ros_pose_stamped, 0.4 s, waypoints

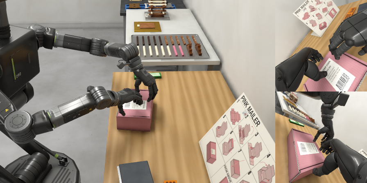R 621 1 127, 20 36 -91, 44 80 41, 65, tips 16 -1 124, 21 79 126, 4 79 125, -13 78 122, -27 81 109. L 657 93 125, -7 -7 -100, -97 23 5, 45, tips 14 -17 125, 21 -77 126, 4 -77 126, -13 -78 122, -28 -76 110. Base. Camera 954 -1036 896, -23 81 -54, 96 28 0
right_pose: {position: {x: 0.6215, y: 0.0006, z: 0.1270}, orientation: {x: 0.243, y: 0.947, z: 0.205, w: 0.052}}
right_gripper: {position: 0.0650}
right_thumb: {thumb_x: 0.0155, thumb_y: -0.0012, thumb_z: 0.1235}
right_index: {index_x: 0.0212, index_y: 0.0790, index_z: 0.1255}
right_middle: {middle_x: 0.0043, middle_y: 0.0786, middle_z: 0.1251}
right_ring: {ring_x: -0.0125, ring_y: 0.0784, ring_z: 0.1219}
right_little: {little_x: -0.0272, little_y: 0.0810, little_z: 0.1093}
left_pose: {position: {x: 0.6571, y: 0.0934, z: 0.1249}, orientation: {x: 0.621, y: -0.782, z: 0.008, w: 0.048}}
left_gripper: {position: 0.0447}
left_thumb: {thumb_x: 0.0141, thumb_y: -0.0170, thumb_z: 0.1249}
left_index: {index_x: 0.0213, index_y: -0.0766, index_z: 0.1260}
left_middle: {middle_x: 0.0036, middle_y: -0.0768, middle_z: 0.1261}
left_ring: {ring_x: -0.0126, ring_y: -0.0776, ring_z: 0.1221}
left_little: {little_x: -0.0285, little_y: -0.0761, little_z: 0.1100}
base: {forward: 0.0000, left: 0.0000, turn_left: 0.000}

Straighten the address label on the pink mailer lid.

right_pose: {position: {x: 0.5676, y: -0.0666, z: 0.1700}, orientation: {x: 0.336, y: 0.934, z: 0.118, w: 0.032}}
right_gripper: {position: 0.0508}
right_thumb: {thumb_x: 0.0145, thumb_y: 0.0138, thumb_z: 0.1245}
right_index: {index_x: 0.0212, index_y: 0.0795, index_z: 0.1256}
right_middle: {middle_x: 0.0044, middle_y: 0.0790, middle_z: 0.1251}
right_ring: {ring_x: -0.0125, ring_y: 0.0795, ring_z: 0.1219}
right_little: {little_x: -0.0272, little_y: 0.0814, little_z: 0.1093}
left_pose: {position: {x: 0.5895, y: 0.1576, z: 0.1503}, orientation: {x: 0.610, y: -0.792, z: 0.018, w: 0.026}}
left_gripper: {position: 0.0498}
left_thumb: {thumb_x: 0.0151, thumb_y: -0.0140, thumb_z: 0.1239}
left_index: {index_x: 0.0210, index_y: -0.0798, index_z: 0.1257}
left_middle: {middle_x: 0.0045, middle_y: -0.0783, middle_z: 0.1251}
left_ring: {ring_x: -0.0126, ring_y: -0.0797, ring_z: 0.1218}
left_little: {little_x: -0.0273, little_y: -0.0821, little_z: 0.1096}
